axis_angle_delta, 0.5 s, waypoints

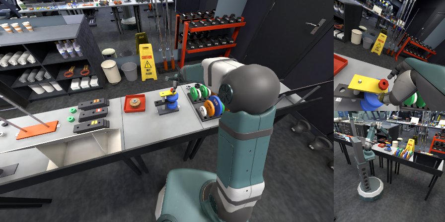R 611 259 1002, -2 23 -97, 99 10 0, 28, tips 15 17 124, 15 76 125, 6 43 74. Base. Head 11 53. Camera 13 187 1543, 60 12 -79, 19 -98 0

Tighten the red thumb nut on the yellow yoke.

position: -0.7 -0.3 -0.1; rotation: -0.58 -0.14 0.80 20.0; gripper: 2.8; thumb: 0.0 0.0 0.0; index: 0.0 0.0 0.1; middle: 0.0 0.0 -0.1
base: 0.0 0.0 0.0
